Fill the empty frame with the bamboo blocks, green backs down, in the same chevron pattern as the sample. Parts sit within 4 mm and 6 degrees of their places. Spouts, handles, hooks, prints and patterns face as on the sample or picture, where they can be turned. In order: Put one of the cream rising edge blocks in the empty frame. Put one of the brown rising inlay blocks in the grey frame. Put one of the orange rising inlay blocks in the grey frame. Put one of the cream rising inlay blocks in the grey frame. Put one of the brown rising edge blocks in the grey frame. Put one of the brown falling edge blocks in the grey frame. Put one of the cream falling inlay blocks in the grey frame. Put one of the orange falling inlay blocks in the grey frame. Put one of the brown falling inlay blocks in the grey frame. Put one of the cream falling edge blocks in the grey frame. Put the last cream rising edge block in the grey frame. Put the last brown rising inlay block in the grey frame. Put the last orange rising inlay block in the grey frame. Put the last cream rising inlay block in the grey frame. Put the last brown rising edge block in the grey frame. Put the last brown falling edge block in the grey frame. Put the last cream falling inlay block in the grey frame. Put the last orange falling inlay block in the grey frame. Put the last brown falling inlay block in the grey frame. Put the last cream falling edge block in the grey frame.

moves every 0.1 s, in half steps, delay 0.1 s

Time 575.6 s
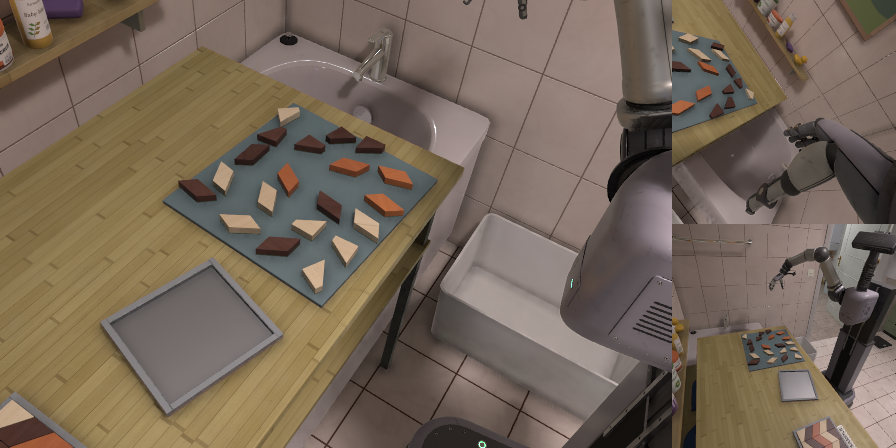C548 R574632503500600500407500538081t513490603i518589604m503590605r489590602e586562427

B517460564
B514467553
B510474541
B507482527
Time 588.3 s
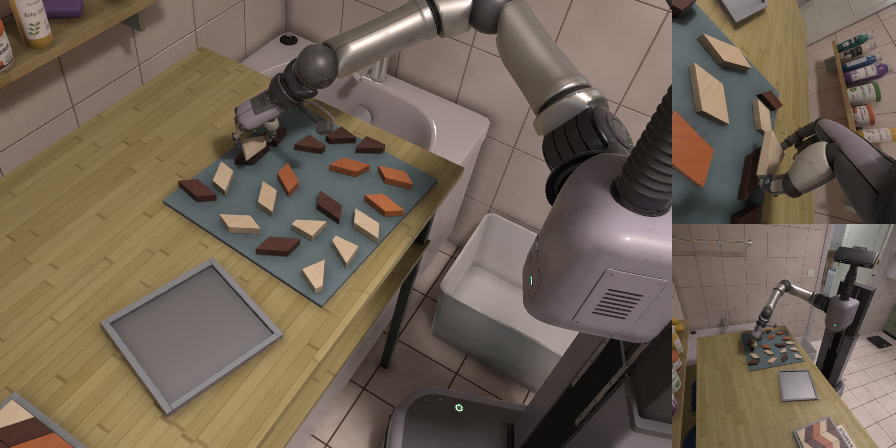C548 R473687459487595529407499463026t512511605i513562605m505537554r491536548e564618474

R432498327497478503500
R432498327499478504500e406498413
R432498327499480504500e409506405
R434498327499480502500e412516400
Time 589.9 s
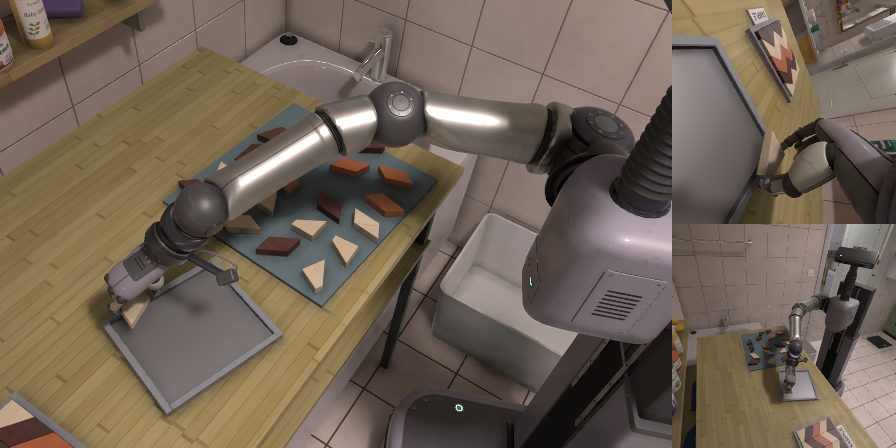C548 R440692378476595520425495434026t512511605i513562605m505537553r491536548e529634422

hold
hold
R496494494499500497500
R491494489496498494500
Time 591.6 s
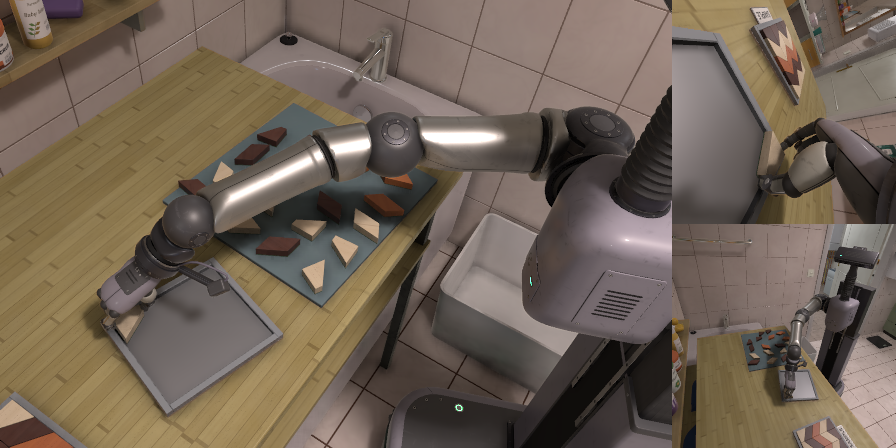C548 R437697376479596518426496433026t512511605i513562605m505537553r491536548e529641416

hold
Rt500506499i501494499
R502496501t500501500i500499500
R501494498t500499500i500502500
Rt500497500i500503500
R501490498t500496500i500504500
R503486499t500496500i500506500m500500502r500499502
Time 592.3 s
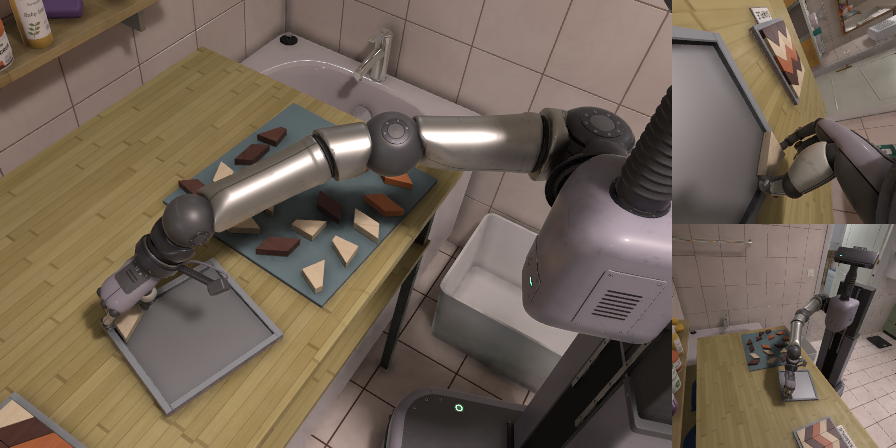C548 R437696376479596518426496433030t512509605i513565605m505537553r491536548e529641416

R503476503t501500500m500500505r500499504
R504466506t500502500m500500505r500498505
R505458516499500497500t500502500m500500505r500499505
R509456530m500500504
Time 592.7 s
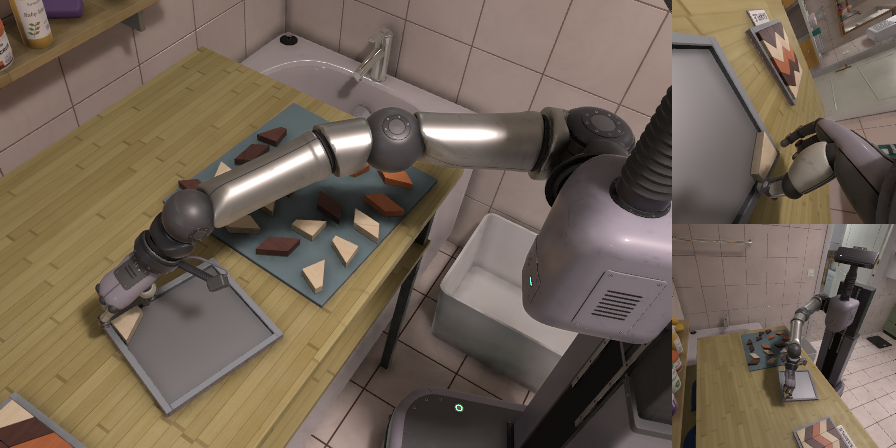C548 R437694377479596518426496433034t513507605i513570605m505537557r491535551e529639417

R513460552496498494500m500500503r500500502
R518468575494498494500m500500502
R523476598492496491500r500500501e516488600
R528484616490496491500m500500501
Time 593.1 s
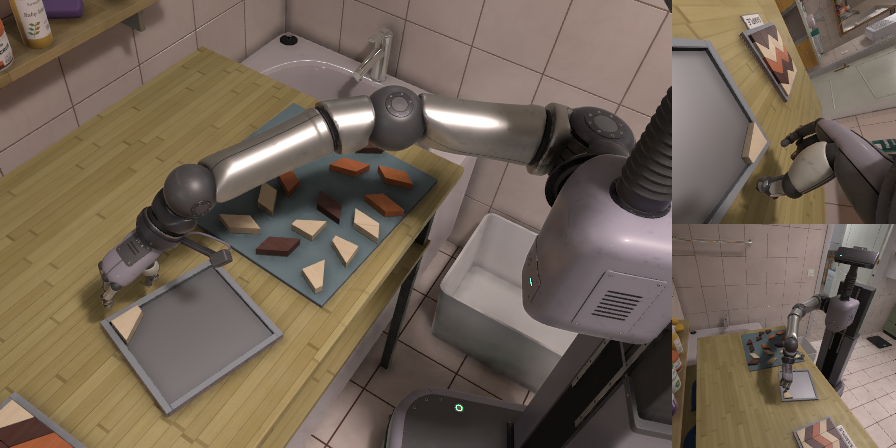C548 R439688383481597516426497433033t513508605i513570605m505537561r491534555e530634424

R530490629491496489500
R530496636491496489500
R531496638492496487500
R531498638490496486500
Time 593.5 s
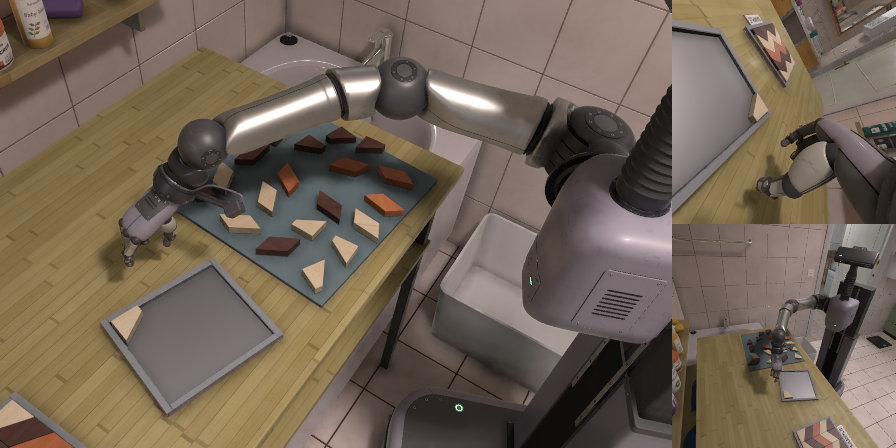C548 R443686401486598511427497431033t513508605i513570605m505537562r491534555e533634440

R532500636490496486500
R532502636490496486500
R531508632491496489500
R530512623491496489500
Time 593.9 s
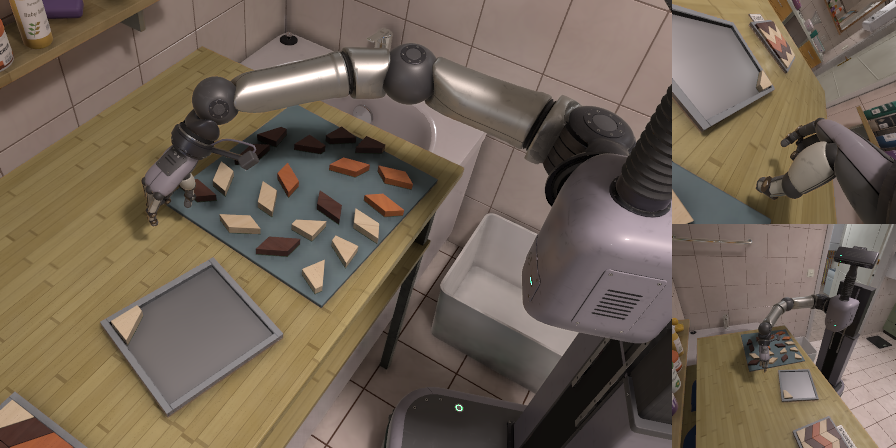C548 R448687422493600506429499430033t513508605i513570605m505537562r491534555e538636451

R526520607493496489500
R520526586494496492500
R515526564
R512524542497498495500
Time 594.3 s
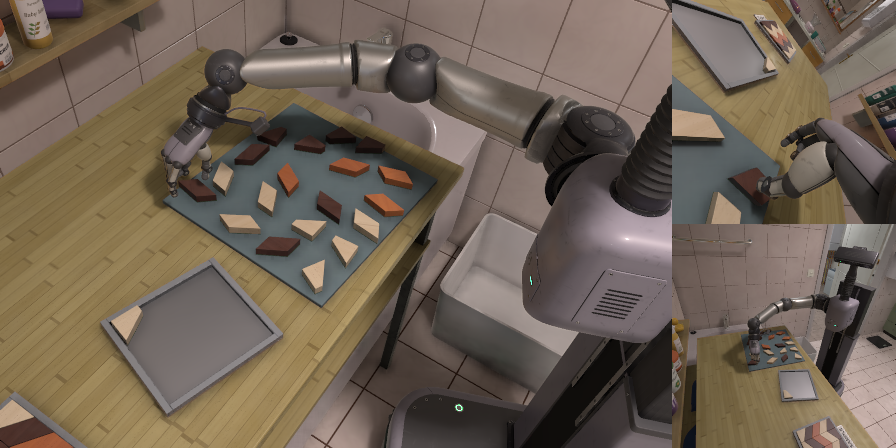C548 R452689440498600501430500429033t513508605i513570605m505537562r491534555e540639455

R508518526
hold
hold
hold
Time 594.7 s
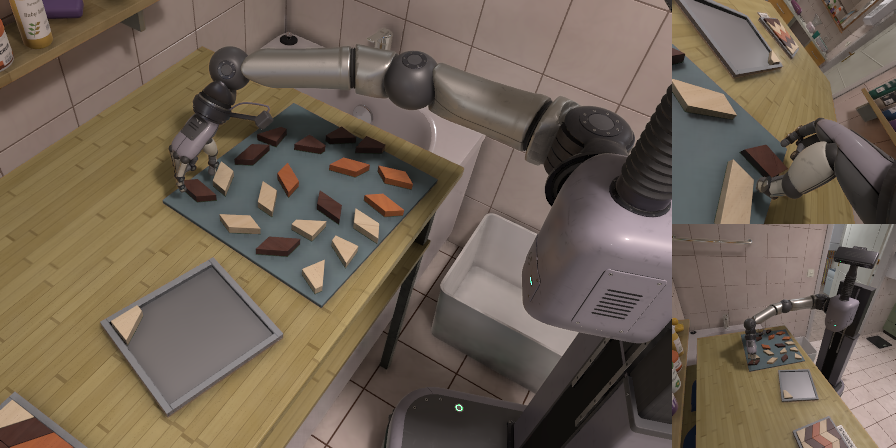C548 R453693446500600500431500428033t513508605i513570605m505537562r491534555e540642455

hold
R494500500t500502500i500498500
R489502501t500504500i500496500
R489508501t500502500i500498500
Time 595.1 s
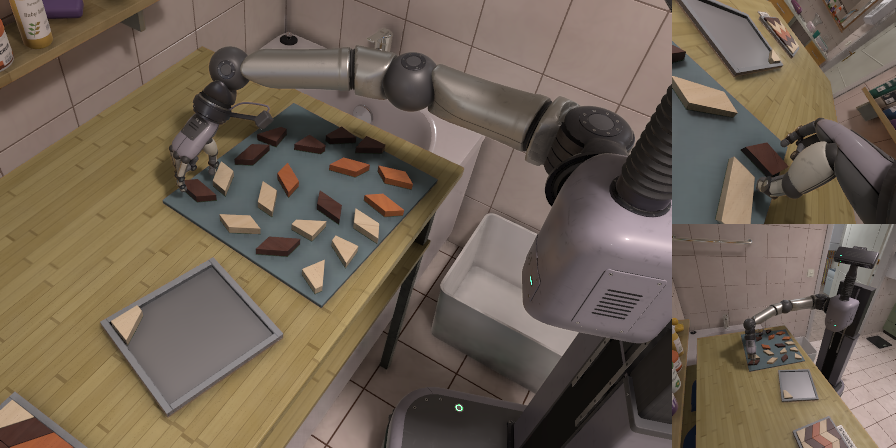C548 R453693446501600500431500428032t513509605i513570605m505537562r491534555e540642454

R494514498t500504500i500496500
R498516499t500500499i500501500
R501514498t500499500i500501500
R501508498501500503500
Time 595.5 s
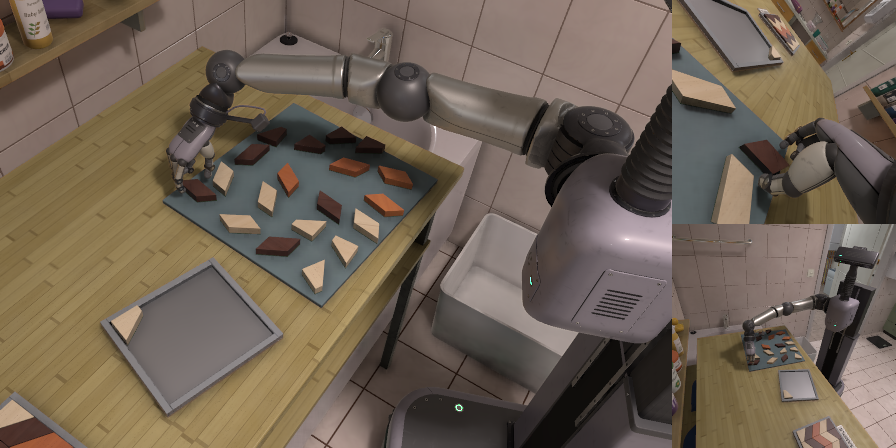C548 R451695446501600500431500428028t513511604i513567606m505537562r491534555e537643450

Rt500499500
R503500499
hold
hold
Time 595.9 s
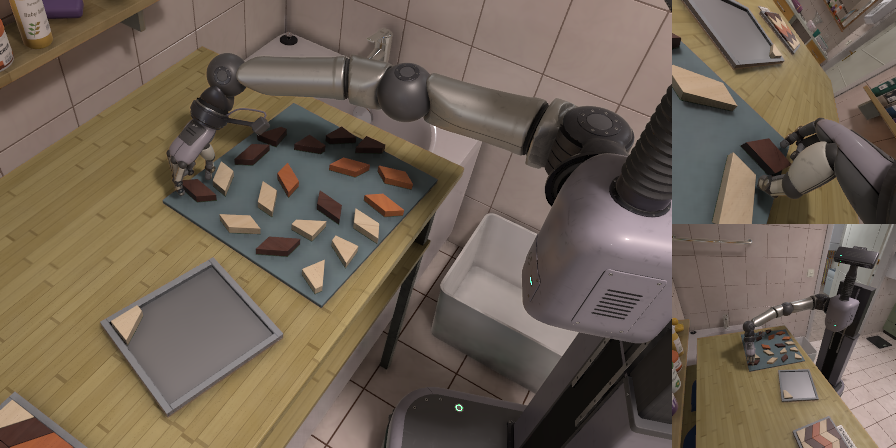C548 R451696446500600500431500428030t513510604i513568605m505537562r491534555e537644450

hold
R503500499t500505500i500496500
Ri500495500
Rt500505500i500495500
R501500498t500504500i500494500
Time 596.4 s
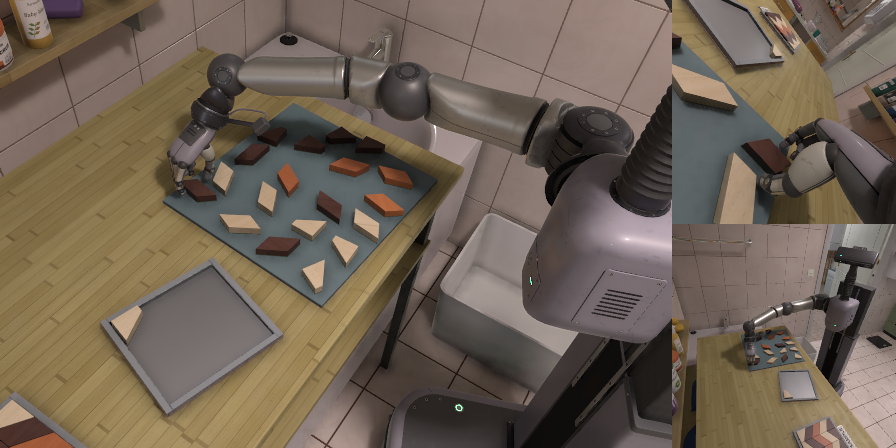C548 R451697446500600500431500428024t513514604i513564606m505537562r491534555e538644451

Rt500504500i500494500
Rt500504500i500494500
Rt500504500i500494500
R501496496t500504500i500494500
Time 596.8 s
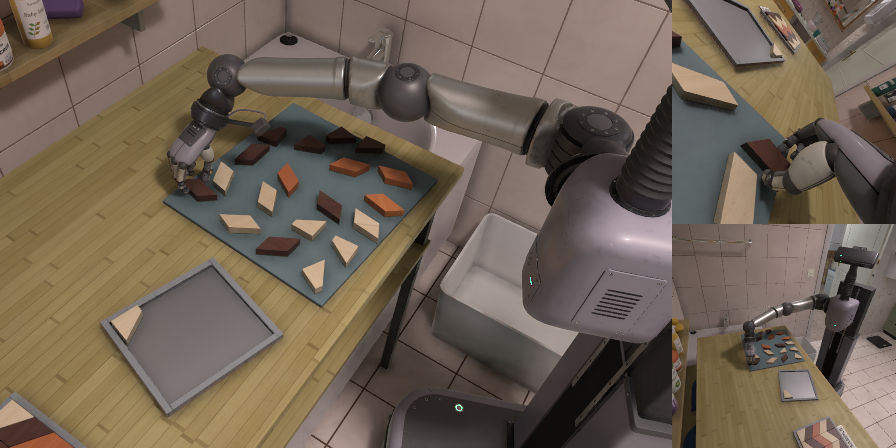C548 R451697446500600500431500428018t513518604i513559606m505537562r491534555e538644451

R503486497t500502500i500497499
R501476496t500506499i501493498m500500499r500500499
R502462494500502500500t501511497i502489496m500500497r500500497
R500454485499506502500t501512497e512484523
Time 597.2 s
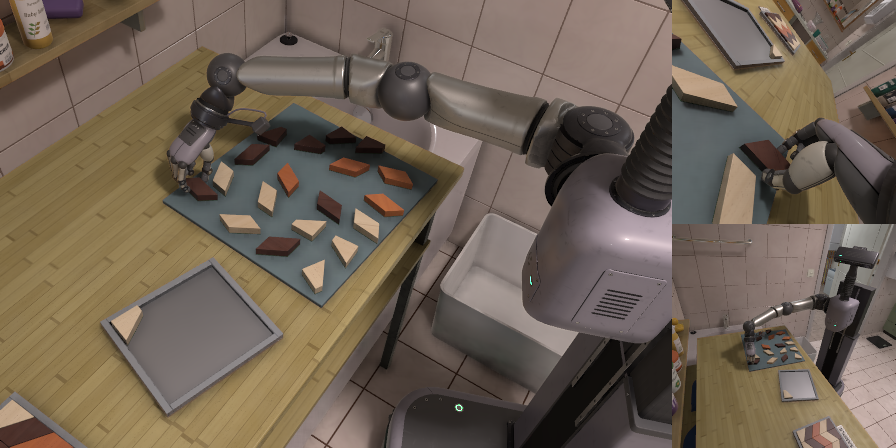C548 R451695446500600500431500428016t513518605i513556605m505537562r491534555e538643451

R500452468497512501500t501513497i502488497m500500497e519476533
R498456447496522505500m500500497r500500498e526474544
R497466419494534506500r500500498e530470543
R497478392493544510500m500500497r500500498
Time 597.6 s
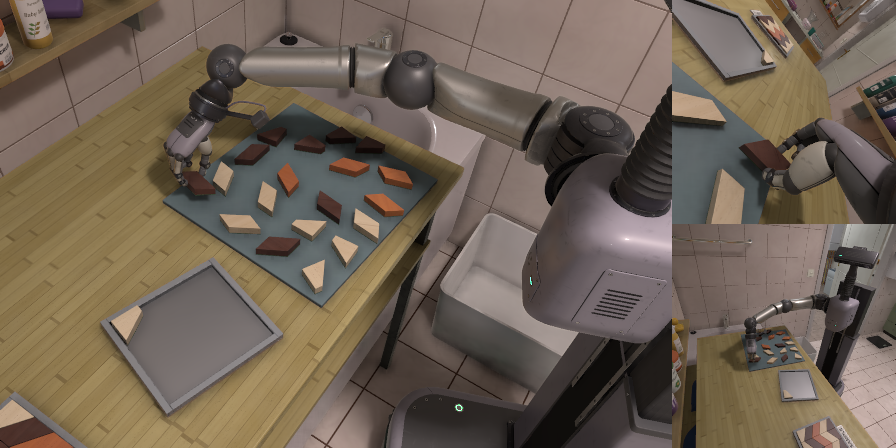C548 R451689442499600499426499433015t513519604i513556605m505537558r491534552e541639457

R496486368491552514500r500501498
R497494354491556516500
R497496352490558518500m500500498r500501498
R500498357491554516500
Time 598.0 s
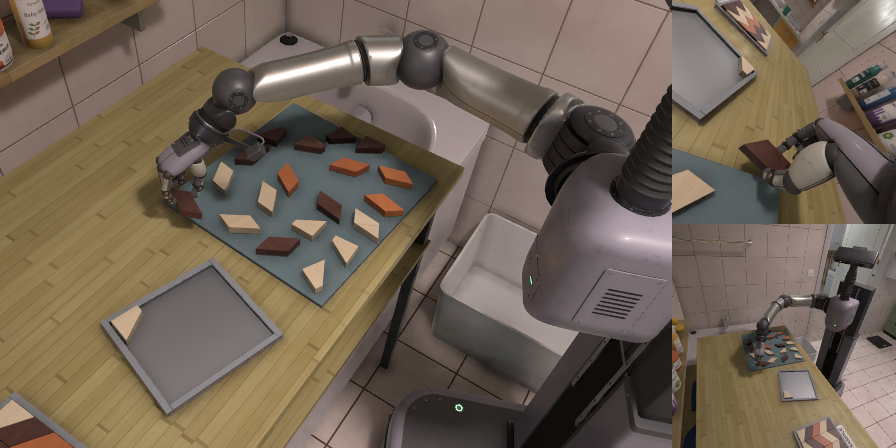C548 R449687426493600498413493452015t513519604i513555605m505537556r491535549e543633459

R500498363491554516500e468430418
R497500358493558517500m500501498r500501498e460458401
R495498345494564519500e455486385
R492498342497564522500
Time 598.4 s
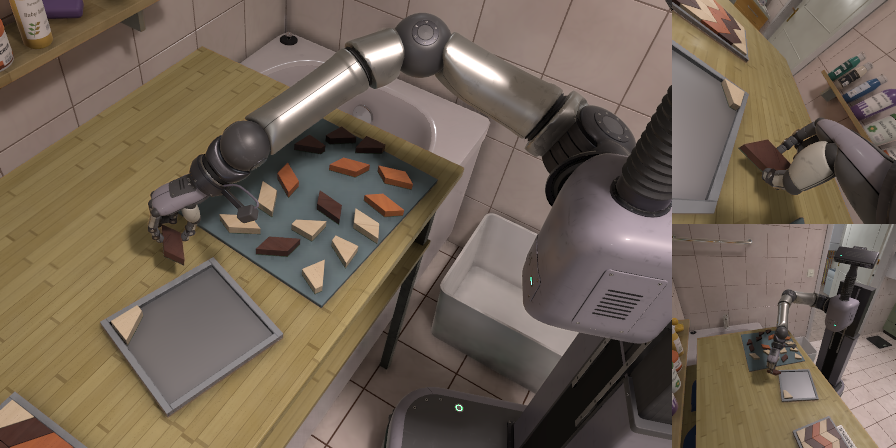C548 R449687405485599498403485479015t513519604i513555605m506537554r491536548e538622448

R492496348497560522500
R493504372498552518500
R496514396500542515500
R499520424501532511500
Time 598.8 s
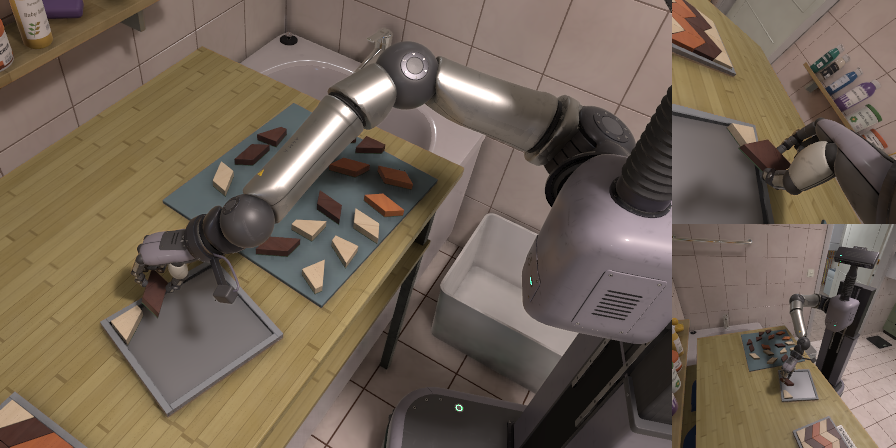C548 R447687382475597503404475510015t513519604i513555605m506538552r491536546e532623428

R500522448500522506500
R502514469501512504500
hold
hold
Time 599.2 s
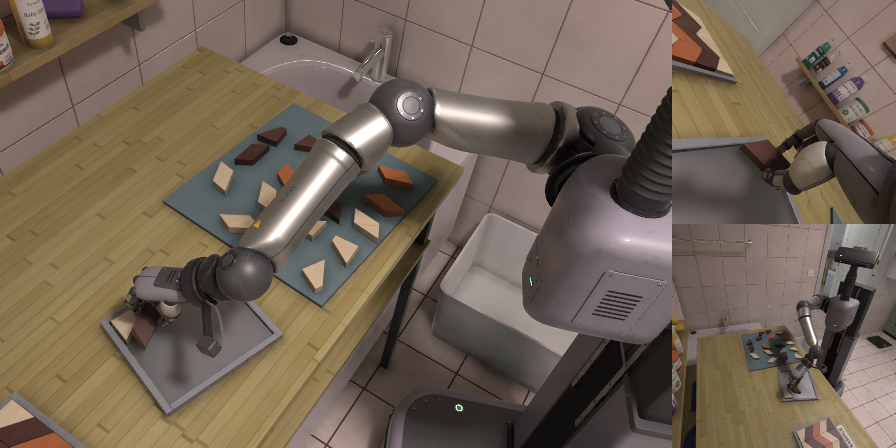C548 R447691373472596507407471523015t513519604i513555605m506538552r491536546e530627415

hold
hold
Rt503513498i501489497
hold
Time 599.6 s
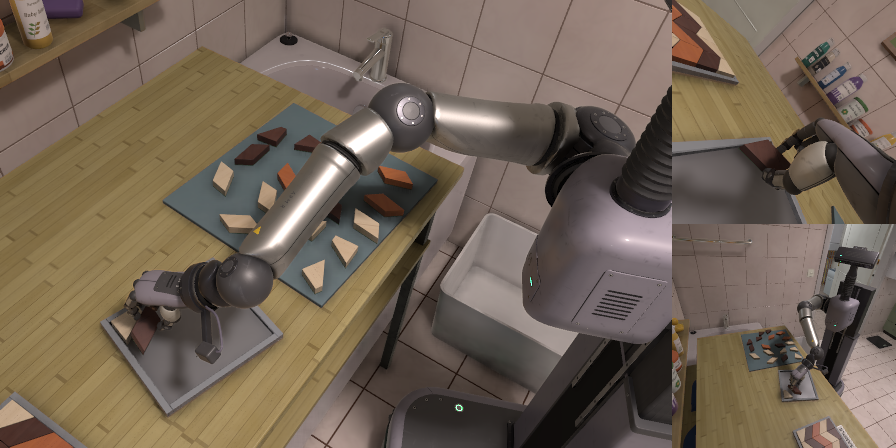C548 R447691372471595508408470524015t513519604i513555605m506538552r491536546e530628414

R501498503
Rt500512497
hold
hold
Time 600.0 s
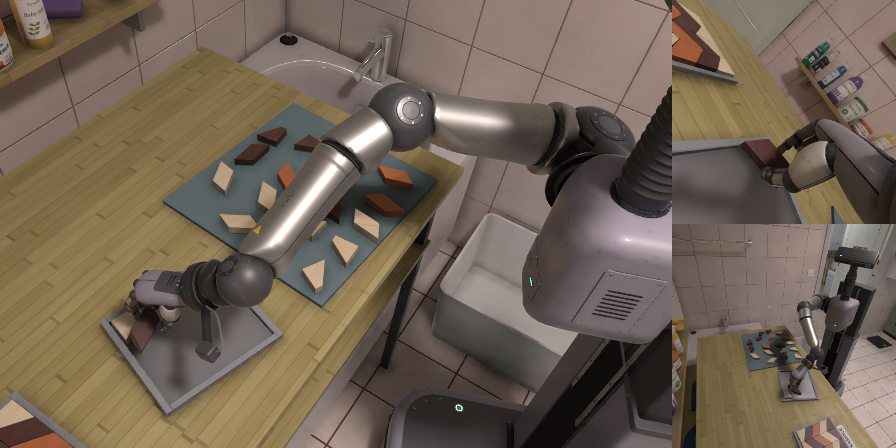C548 R447691372471595508408470524015t514519605i513556605m506538552r491536546e530628414

hold
R497498497499498497500
R492500498497494495500
R490512497498494493500
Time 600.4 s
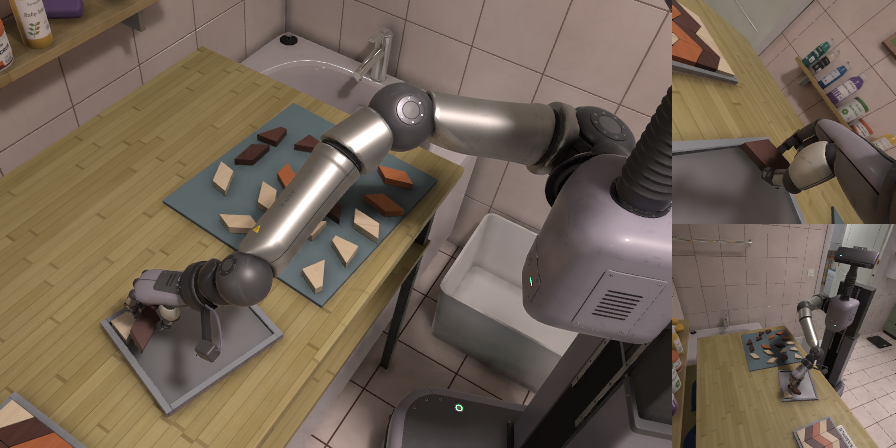C548 R446691372472596507407471523015t514519605i513556605m506538552r491536546e530628414

R494522498
R498528499
R498524499
R496516501
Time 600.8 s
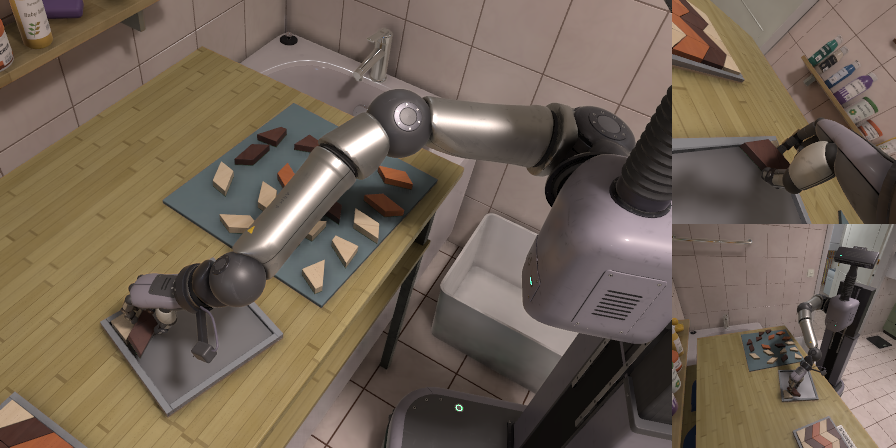C548 R445694372474596506406474522015t514519605i513556605m506538552r491536546e530630414

R493510502
hold
R497502501
hold
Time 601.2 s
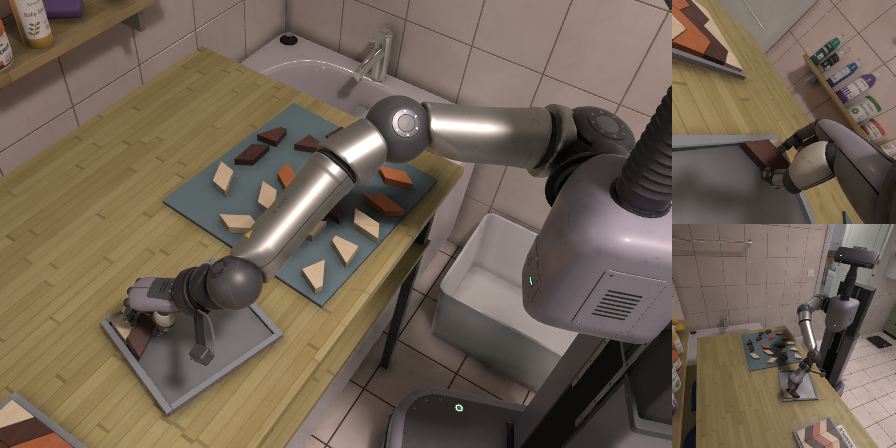C548 R444696372474596506406474522015t513519605i513556605m506538552r491536546e530632413

hold
hold
R500498500t500506499i500494499
Rt501500500i500499500
R500496500t500498500i500501500
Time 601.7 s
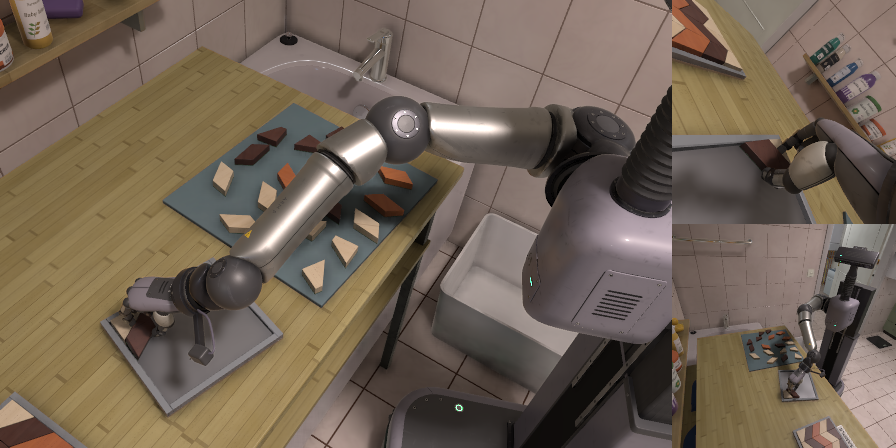C548 R444696372474596506406474522016t513519605i512556606m506538552r491536546e530632413

R500494500t500497500i501502500
R501488498t500497500i501504500
R504482499t499493500i500509500m500499502r500499502
R508470502500502500500i500510500m500499506r500499504e500486513
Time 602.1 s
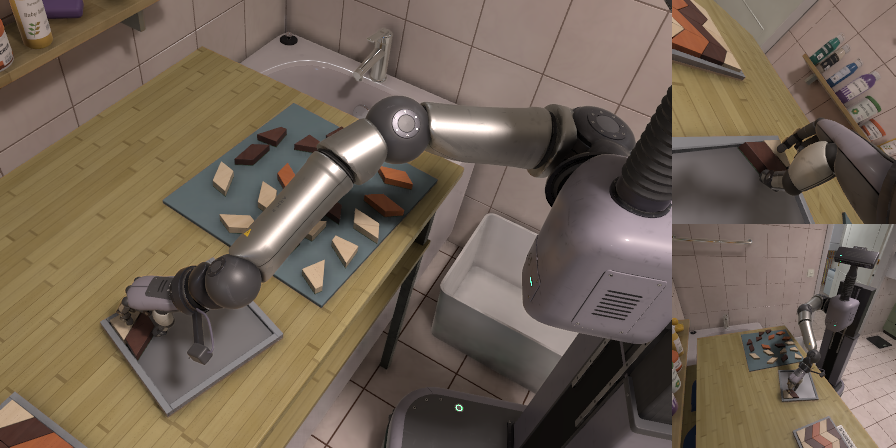C548 R444695372474596506406474522021t514515605i513560606m506538552r491536547e530632413

R512460508500506500500m500498506r500499504
R522456524500512500500m500499506r500499505
R537458541499522497500m500500504r500499504
R557466565499534496500m500501503r500499504
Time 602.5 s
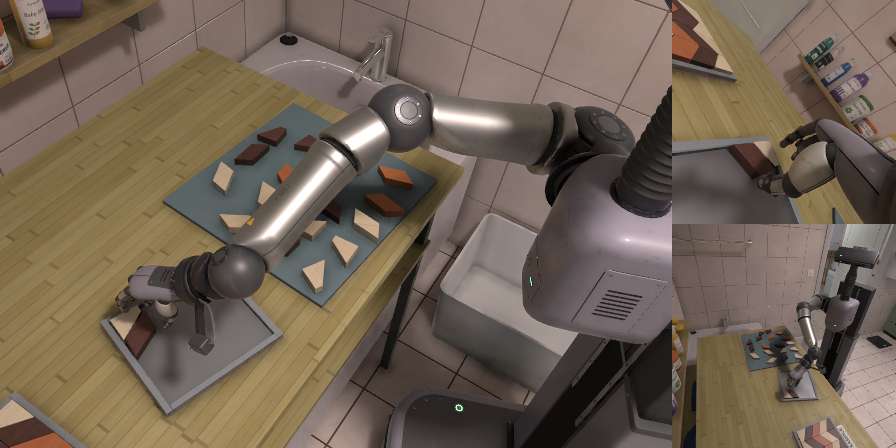C548 R446690374475596507407474525029t513510605i513568606m506536560r491534552e530629415

R575476587498544493500
R591486609497556491500e518452573
R604492626495564490500m500500501e524456583
R614496636493570489500e528462589
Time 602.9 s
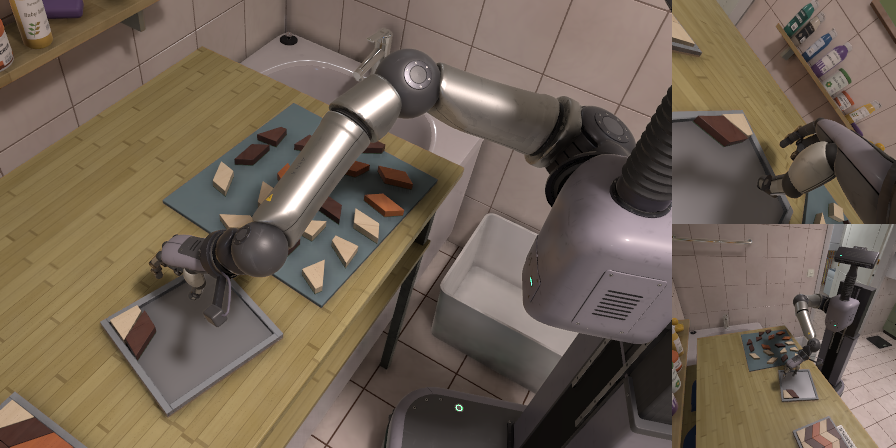C548 R459687390481598511416478550030t513510605i513568606m506537562r491534555e533619427

R616496641493572489500e533466593
R618498641493574489500e539470594
R620498642492574491500e545476596
R620500642492574491500e550482598
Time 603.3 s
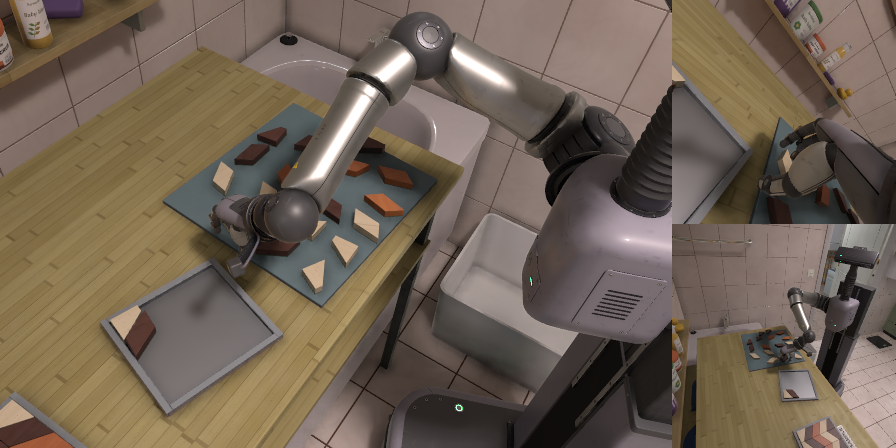C548 R474686408489599512436484575030t513510605i513568606m505536562r491534555e536615437

R620498644490574493500e559488603
R620500644489574494500e567492604
R622500644489574494500e579498607
R622502642489574496500e588504604
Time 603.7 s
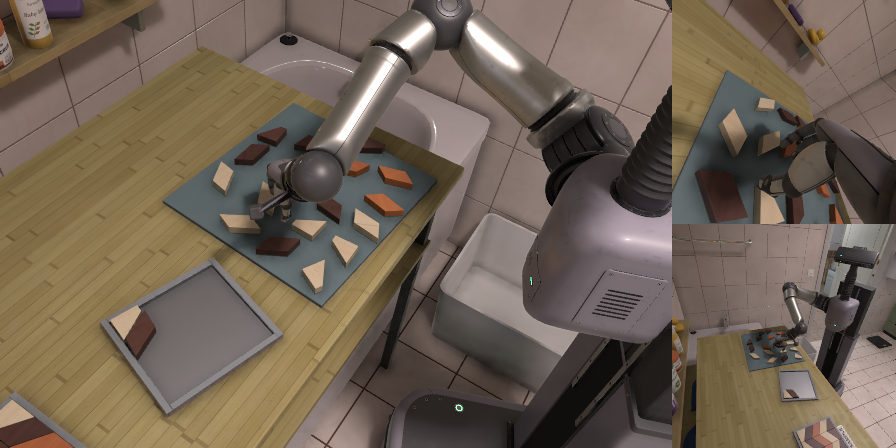C548 R492686430496599509468490594030t513510605i513568606m505536562r491534555e545612453

R621506640489574496500e597514603
R613512631490570499500e600522595
R604520620490564499500e597530584
R586526599492552499500e583532567
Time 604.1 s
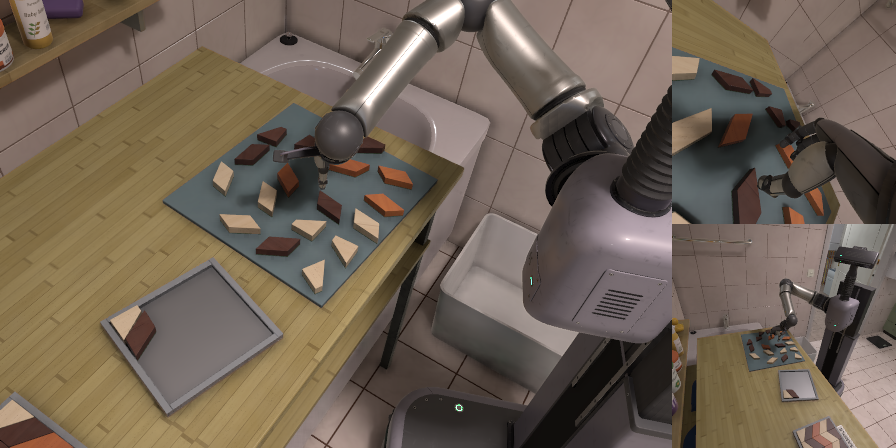C548 R509687451499600504505496600030t513510605i513568606m505536562r491534555e559614469

R570530577494542498500
R550528554496530499500
R533524536498520499500
R519514521
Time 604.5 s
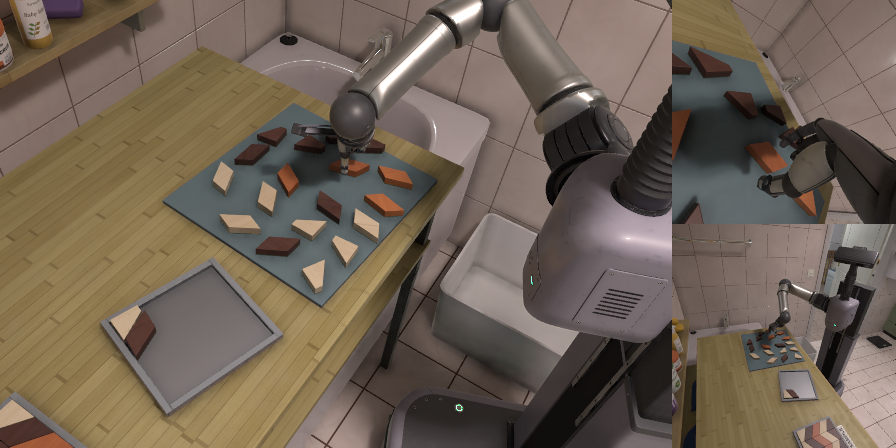C548 R520692464500600500528500596030t513510605i513568606m505536562r491534555e571619479

hold
hold
hold
hold
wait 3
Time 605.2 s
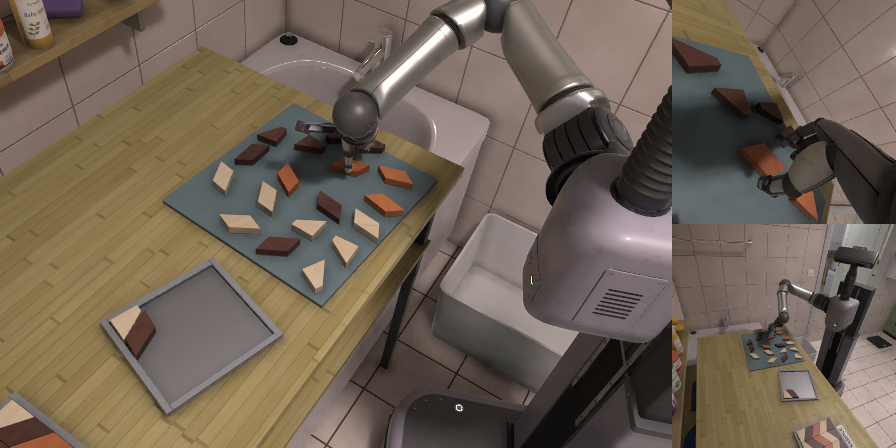C548 R522693465500600500529500596030t513510605i513568606m505536562r491534555e573619479

R499498496
hold
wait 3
R496502501
R493506502
